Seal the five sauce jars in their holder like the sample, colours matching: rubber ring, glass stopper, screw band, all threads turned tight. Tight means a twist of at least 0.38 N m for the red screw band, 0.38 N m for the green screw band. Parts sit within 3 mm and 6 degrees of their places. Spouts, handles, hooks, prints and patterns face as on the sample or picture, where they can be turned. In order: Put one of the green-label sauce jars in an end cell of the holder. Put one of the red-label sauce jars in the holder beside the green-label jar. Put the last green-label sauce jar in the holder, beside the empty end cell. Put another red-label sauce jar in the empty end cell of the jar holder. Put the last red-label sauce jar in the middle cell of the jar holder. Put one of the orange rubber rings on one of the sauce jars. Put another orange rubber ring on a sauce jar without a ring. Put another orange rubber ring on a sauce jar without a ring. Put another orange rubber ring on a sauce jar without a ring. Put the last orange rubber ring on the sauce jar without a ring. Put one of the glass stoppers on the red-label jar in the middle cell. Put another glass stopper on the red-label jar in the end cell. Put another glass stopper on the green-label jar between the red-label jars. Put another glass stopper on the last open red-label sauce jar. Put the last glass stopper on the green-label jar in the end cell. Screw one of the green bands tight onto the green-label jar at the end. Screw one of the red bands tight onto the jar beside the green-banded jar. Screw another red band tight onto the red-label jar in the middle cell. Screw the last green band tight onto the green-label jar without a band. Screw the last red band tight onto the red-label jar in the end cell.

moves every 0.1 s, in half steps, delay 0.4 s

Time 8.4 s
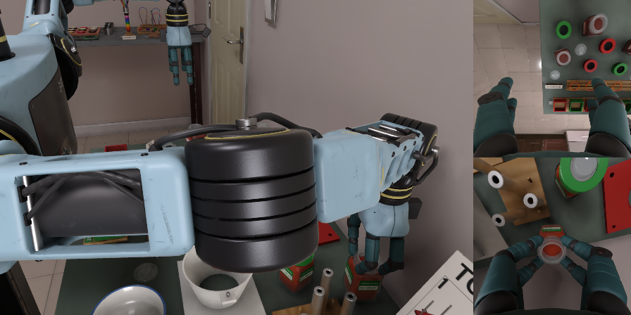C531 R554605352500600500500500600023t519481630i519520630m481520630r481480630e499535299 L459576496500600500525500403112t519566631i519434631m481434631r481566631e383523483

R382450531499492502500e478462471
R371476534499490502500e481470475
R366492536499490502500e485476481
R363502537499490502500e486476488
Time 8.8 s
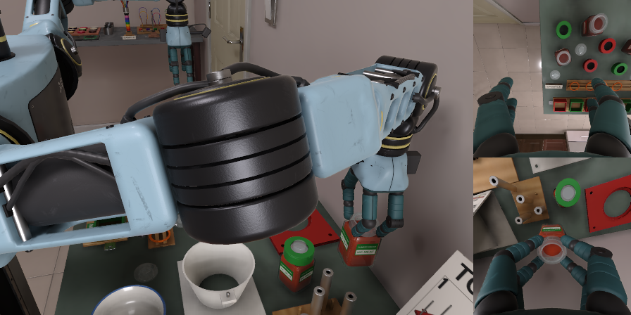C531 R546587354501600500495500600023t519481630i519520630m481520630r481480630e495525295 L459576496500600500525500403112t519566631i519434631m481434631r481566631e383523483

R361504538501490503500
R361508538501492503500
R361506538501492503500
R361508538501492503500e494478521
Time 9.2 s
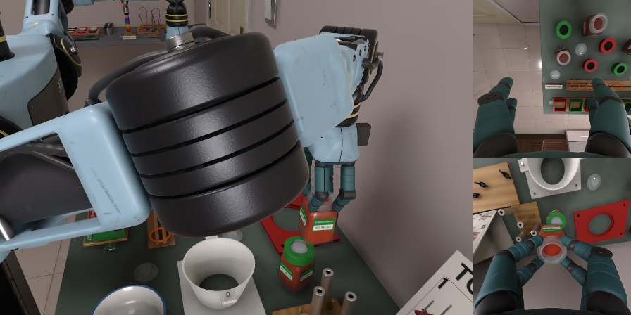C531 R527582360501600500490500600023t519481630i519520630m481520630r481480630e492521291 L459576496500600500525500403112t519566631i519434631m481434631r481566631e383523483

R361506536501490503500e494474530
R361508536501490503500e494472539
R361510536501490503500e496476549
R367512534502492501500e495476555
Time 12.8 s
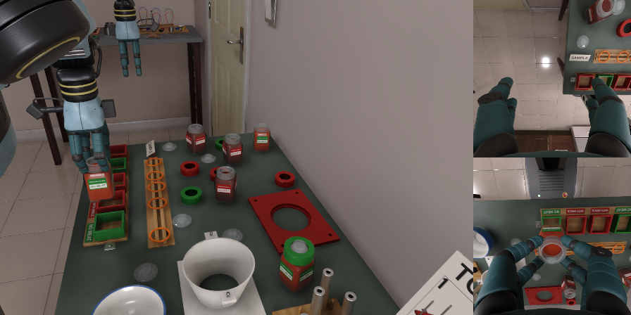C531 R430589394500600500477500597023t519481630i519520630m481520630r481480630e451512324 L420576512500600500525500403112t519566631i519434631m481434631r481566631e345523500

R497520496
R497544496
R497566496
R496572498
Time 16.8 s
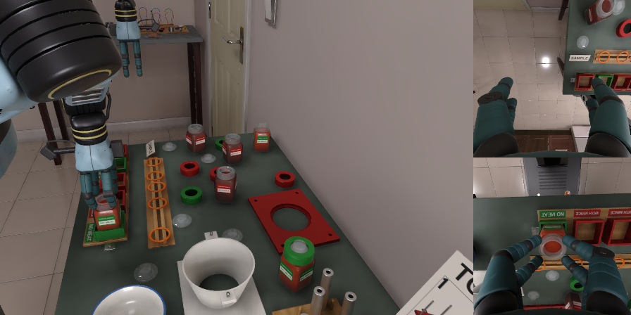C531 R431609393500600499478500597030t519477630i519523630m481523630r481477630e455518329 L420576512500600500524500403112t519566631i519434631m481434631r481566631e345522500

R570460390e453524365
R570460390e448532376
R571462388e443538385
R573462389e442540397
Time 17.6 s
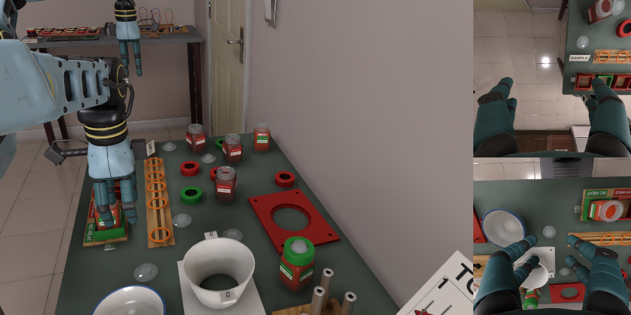C531 R453593361500600501477499597041t519471631i519529631m481529631r481471631e442523284 L420576512500600500524500403112t519566631i519434631m481434631r481566631e345523500

R545492427
R531502446
R519506467
hold
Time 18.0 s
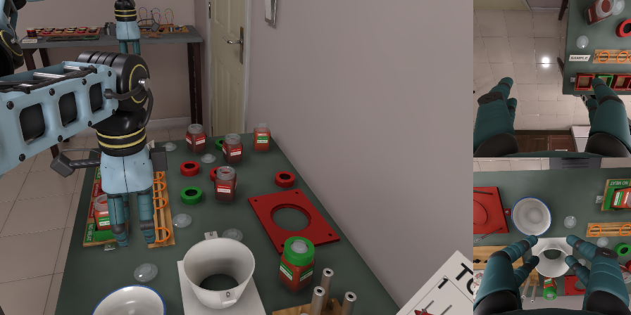C531 R464588345500600501477499597041t519471631i519529631m481529631r481471631e434530273 L420576512500600500524500403112t519566631i519434631m481434631r481566631e345523500

hold
hold
hold
hold
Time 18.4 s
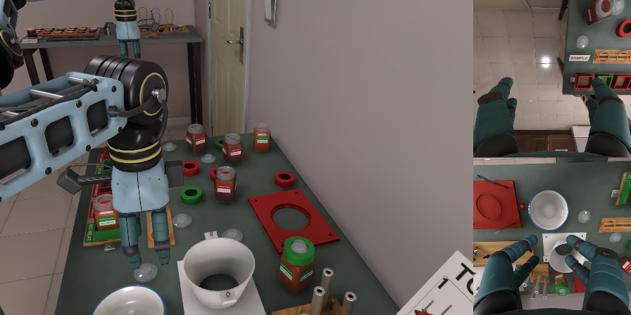C531 R469587337500600500477499597041t519471631i519529631m481529631r481471631e431534270 L420576512500600500524500403112t519566631i519434631m481434631r481566631e345523500

L498502499498498499500
L502510501496494498500e502522510
L509522500491490496500e505546521
L517538497485484495500e512574530
L531552491480480495500e524600537
L552564477477478497500e547618539
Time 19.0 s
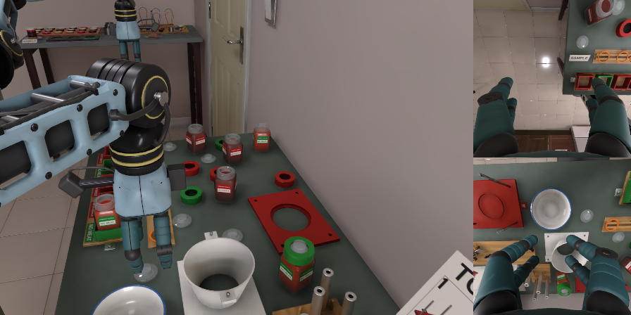C531 R469588336500600500478500597041t519471631i519529631m481529631r481471631e431534270 L420576512500600499525499403112t519566631i519434631m481434631r481566631e345523500

L575570457478480500500
Re500500500 L600566434479484503500e607634528
L621556408484490505500e636624514
L637536385493496505500e660602497
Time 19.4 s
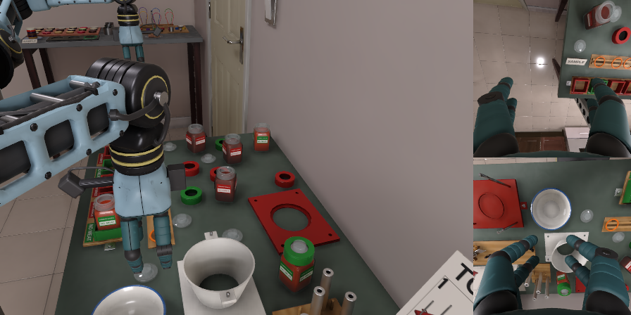C531 R469588336500600500477500597041t519471631i519529631m481529631r481471631e431534270 L423582511503600491533491406112t519566631i519434631m481434631r481566631e347537505

L643512365504502506500e678572479
L639490355513504504500e679540464
L626470355521506504500e673516449
L607458366527506500500e653492444
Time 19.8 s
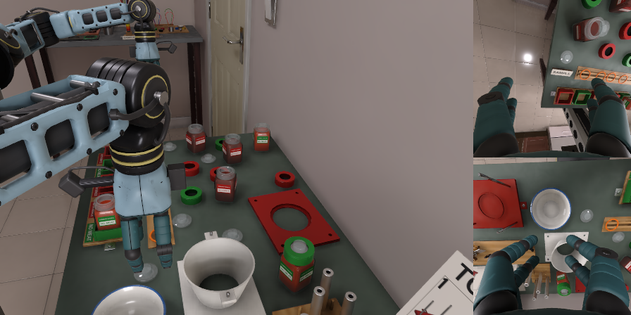C531 R469588336500600500477500597041t519471631i519529631m481529631r481471631e431534270 L438592502502598480542481411112t519566631i519434631m481434631r481566631e366557508

L585454384528506498500
L561458408525504495500
L540468437518504495500
L520480463511502496500
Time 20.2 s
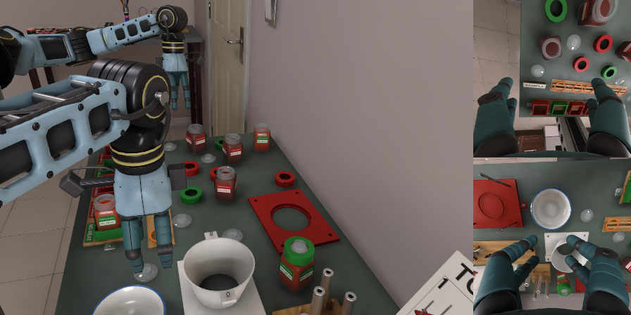C531 R470588336500600500478500597041t519471631i519529631m481529631r481471631e431533270 L457592483498599484541486410112t519566631i519434631m481434631r481566631e386562504

hold
hold
hold
hold
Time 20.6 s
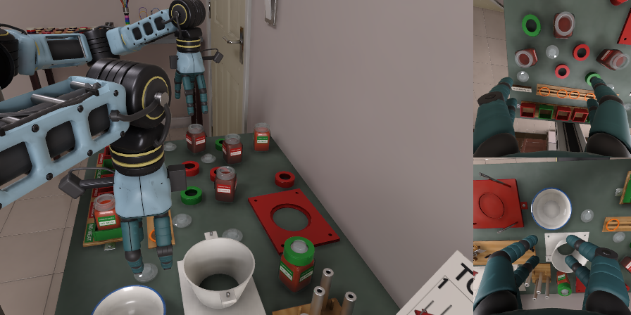C531 R469588336500600500477500597041t519471631i519529631m481529631r481471631e431534270 L470586467499600499538499408112t519566631i519434631m481434631r481566631e405559495

hold
hold
L496498500
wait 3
L518512504t500497500i500504500m500504500r500496500e505484498
L539528511t500488500i500512500m500512500r500488500e515476492
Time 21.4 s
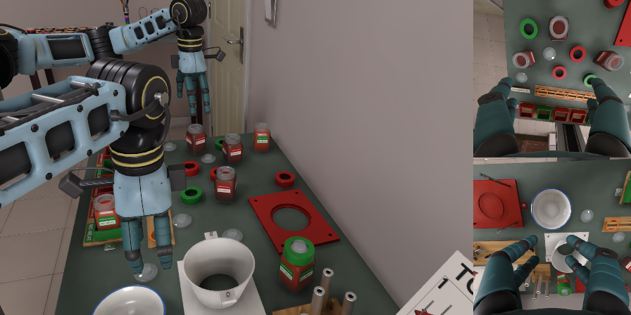C531 R469588336500600500478500597041t519471631i519529631m481529631r481471631e431534270 L470585466500600500538500407112t519566631i519434631m481434631r481566631e406558495

L567542518t500488500i500512500m500512500r500488500e530474479
L582552523t500489500i500511500m500511500r500489500
L592560526t500489500i500511500m500511500r500489500
L595564525t500489500i500511500m500511500r500489500
L587564523t500489500i500511500m500511500r500489500
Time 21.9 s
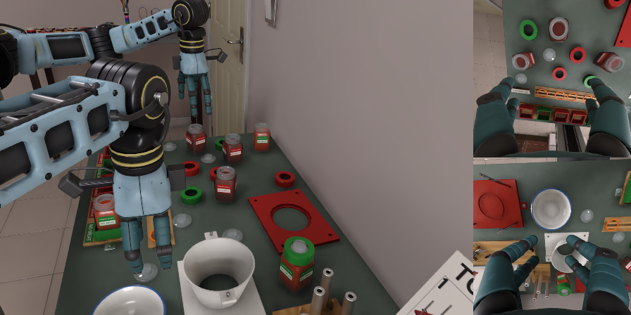C531 R469588336500600500478500597041t519471631i519529631m481529631r481471631e431534270 L473587466499600500538500407101t519558631i519441631m481441631r481559631e407556494

L575560519502500496500t500489500i500511500m500511500r500489500
L553552515t500489500i500511500m500511500r500489500
L533540510t500489500i500511500m500511500r500489500
L517526506t500495500i500505500m500505500r500495500
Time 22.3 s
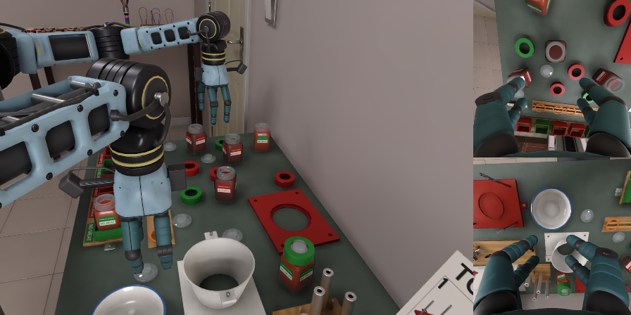C531 R469588336500600500477500597041t519471631i519529631m481529631r481471631e431534270 L488596470499600499538500407074t519544631i519454631m481454631r481546631e416556486

Lt500496500i500505500m500505500r500495500
Lt500496499i500505499m500505499r500495499
Lt500488497i500517496m500517496r500483496
Lt500500499i500502500m500502500r500498500
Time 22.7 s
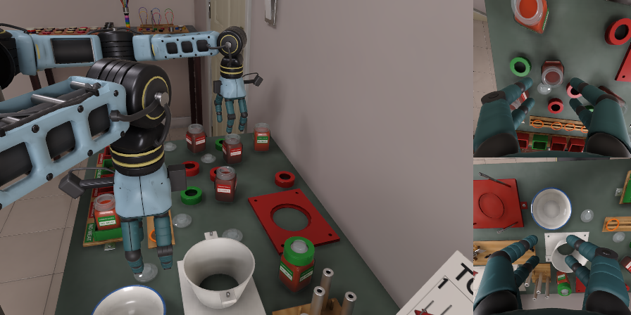C531 R470588336500600500477500597041t519471631i519529631m481529631r481471631e431534270 L496604472499600500538500407049t519531631i519466632m481466632r481534632e421557480

Lt500504501
L498502499
L496512498
L497526496
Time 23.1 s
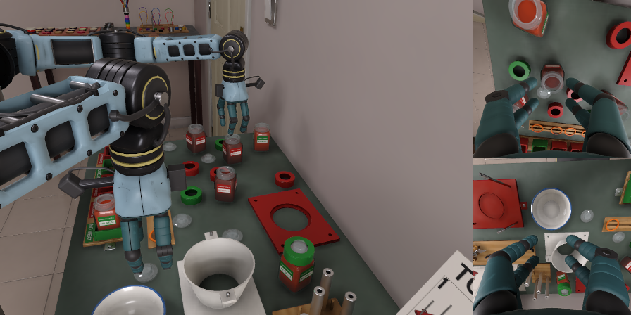C531 R469588336500600500478500597041t519471631i519529631m481529631r481471631e431534270 L497605472500600500538500407031t519523630i519476630m481476630r481524630e421557480

L496540498
L496546498
L497540501
L497530501
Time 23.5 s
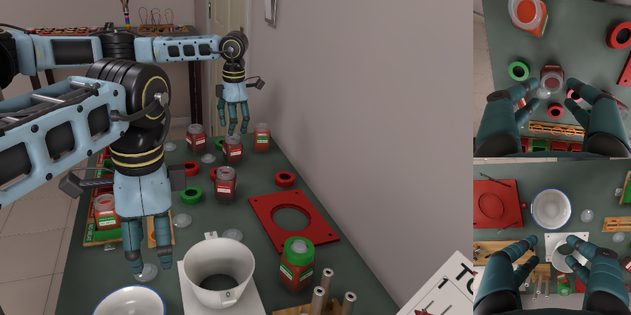C531 R469588336500600500478500597041t519471631i519529631m481529631r481471631e431534270 L497606472500600500538500407041t519529631i519472631m481472631r481528631e421558480

hold
hold
hold
hold
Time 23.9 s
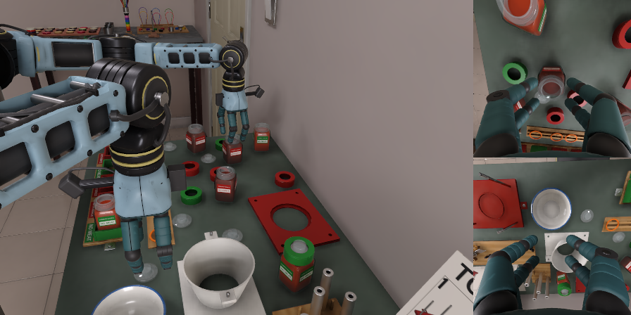C531 R469588336500600500477500597041t519471631i519529631m481529631r481471631e431534270 L497613472500600500538500407042t519529631i519471631m481471631r481529631e421560479

Lt500494500i500506500m500506500r500494500
Lt500488500i500512500m500512500r500488500
Lt500490500i500509500m500509500r500491500
Lt500496499i500507498m500507498r500493498
Lt500493497i500513495m500513495r500487495
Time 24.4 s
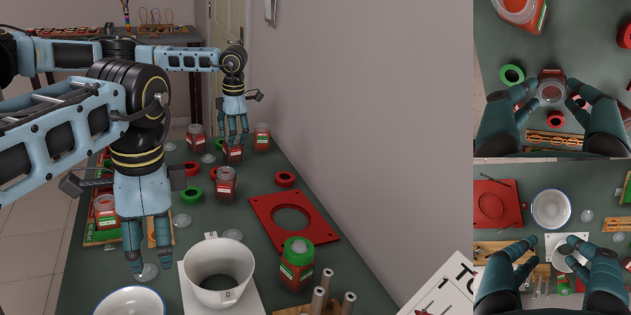C531 R469588336500600500477500597041t519471631i519529631m481529631r481471631e431534270 L497614472500600500538500407042t519529631i519471631m481471631r481529631e420561479

Lt500488494i500521491m500521491r500480491
L496494498t500488495
L495478497m500519492
L487458489
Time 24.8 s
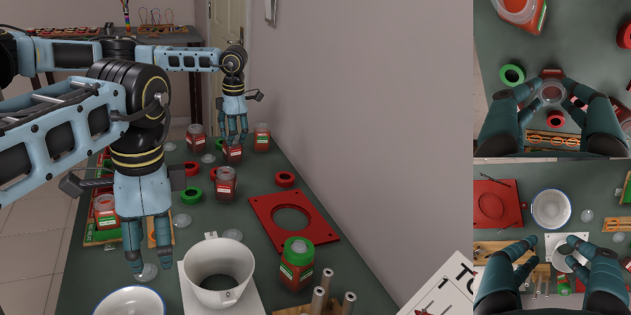C531 R469588336500600500477500597041t519471631i519529631m481529631r481471631e431534270 L497615472500600500538500407026t519521631i519479631m481479631r481521631e420561479

L461444470500502500500
L430440443500504500500i500520492m500520492r500480492
L404452423500506500500t499488496i500522491m500521491r500478491
L388466411500506500500
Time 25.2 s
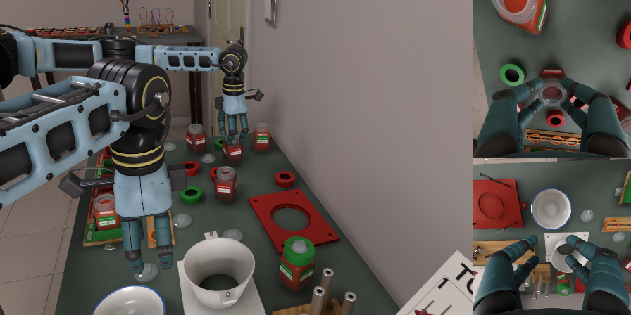C531 R470588336500600500477500597041t519471631i519529631m481529631r481471631e431534270 L497613472500600500538500407024t519520630i519480631m481480631r481520631e420560480

L381480407500506500500
L380488405499506502500
L378492404499508502500
L379492402
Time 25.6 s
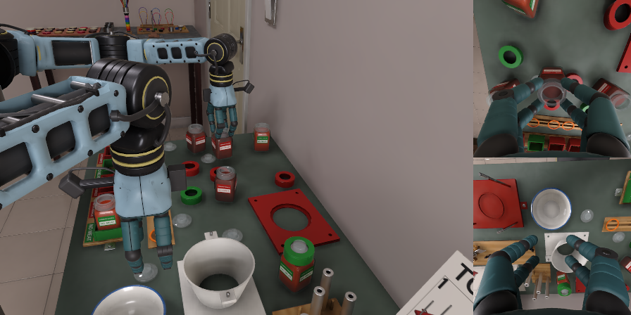C531 R469588336500600500478500597041t519471631i519529631m481529631r481471631e431534270 L485605462501600501536500407024t519520630i519480631m481480630r481520631e413560488

L376492403498506504500
L378492404498506504500
L379494402498508504500e499500502
L379494402e508492497
